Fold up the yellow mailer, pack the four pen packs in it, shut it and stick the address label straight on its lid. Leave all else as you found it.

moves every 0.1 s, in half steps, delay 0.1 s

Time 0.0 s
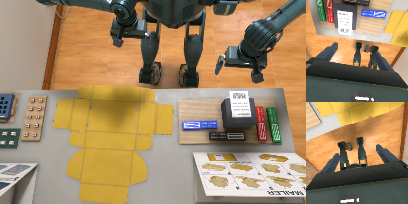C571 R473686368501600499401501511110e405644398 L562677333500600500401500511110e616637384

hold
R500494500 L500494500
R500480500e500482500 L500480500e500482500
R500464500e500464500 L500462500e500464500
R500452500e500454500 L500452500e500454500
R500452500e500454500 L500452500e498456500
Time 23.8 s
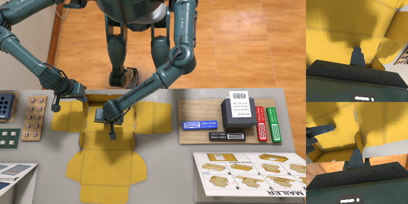C571 R416727327521598497402521506000e350663379 L437739306465594501406466505000e518670344

R496514492e506498494 L498422536494496500500
L497446564492496500500e530438510
L496468584492496500500e527442511
L493482590490496501500e519450511
L490506584492498500500e503462510
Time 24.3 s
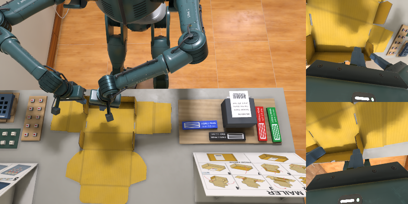C571 R415727325521598498402521507000e351661378 L437720319466594493406466504000e526654346

L489526565494498500500
L490544538
L495548512
L500534500
hold
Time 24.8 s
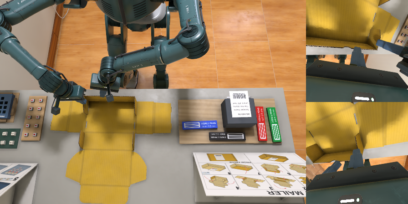C571 R415727325521598498402521507000e351662378 L435725333465593487406465504000e525650347

hold
R489486485504516500540
R480462467508534502540 L500524500
R481462443510552507540
R490482431511566511540
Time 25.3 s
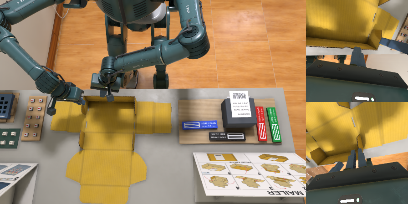C571 R413723322520598498404520519013e352660378 L435725333465593486406465504000e525650347

R492494425511574511540 L500524502
R492498427511574511540
R494500430509574511540 L500524502
R498502432507576510540
R501502436505576510536
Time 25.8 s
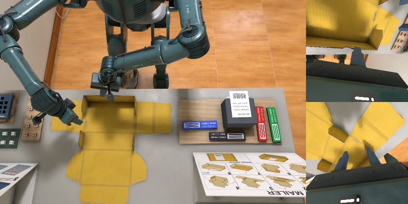C571 R411720304510600499434507575058e365658367 L435725333465593487406465504000e525650347

R503506438503574510500e568496466
R505512440503574510500
R507520444502570508500
R504542462502546504500
R501560482500520502500
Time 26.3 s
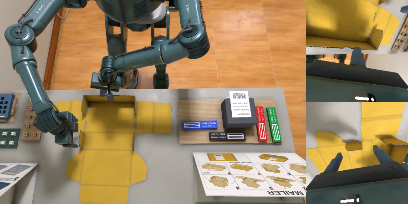C571 R412722289501600500496500600094e383659358 L435726333465593487406465504000e525650347

R498570494
R498566500
R499544514
R501518528
R499502522
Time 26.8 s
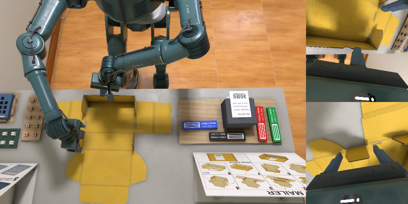C571 R413736288500600500505500600094e385667356 L435726333465593487406465504000e525650347

hold
hold
hold
R499486514
R501468524504500500500
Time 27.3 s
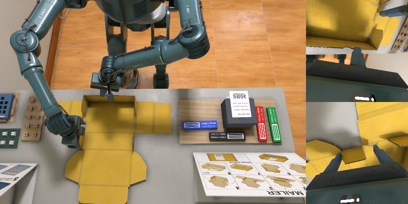C571 R413736290500600499505501600095e382665357 L435725333465593487406465504000e525650347

R500464534506500500500
R502470540510500501500
R500478546512498499500
R502484546514498499500
R501492550514500501500
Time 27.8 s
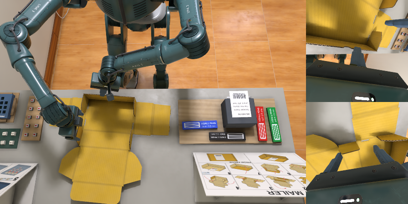C571 R413726299500600501504499600095e375658361 L435725334465593487407465505000e525650347

R501500554516500501500
R499510556516500499500e481492511
R499520554
R499530554514500499500
R497538552512500501500
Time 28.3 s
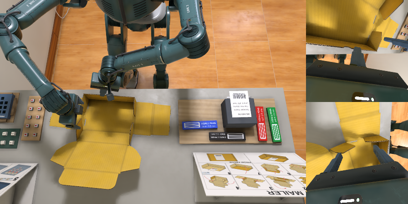C571 R414722310501600505505495600094e369654365 L435725334464593487407465505000e525650347

R492544538508500500500
R489546523502500500500
R489548513500500500500
R492550508500500500500
R492548504
